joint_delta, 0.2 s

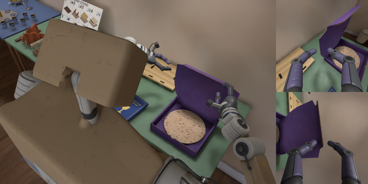R joints 40 47 -43 114 -16 -29 82, 563 -179 1120, 85 49 -19, 30 -17 94, 30, tips 0 -23 146, 0 23 146. L joints 56 5 6 55 -71 -41 111, 635 120 1060, 55 -66 -50, -77 -64 -1, 30, tips 0 23 146, 0 -23 147. Torso joints 558. Base. Camera -177 -277 1771, 57 41 -72, 60 -80 2

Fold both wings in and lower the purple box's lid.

R512526534468404565687499t500500500i500500500 L504500501492501502499501t500501500i500500500 B500500500
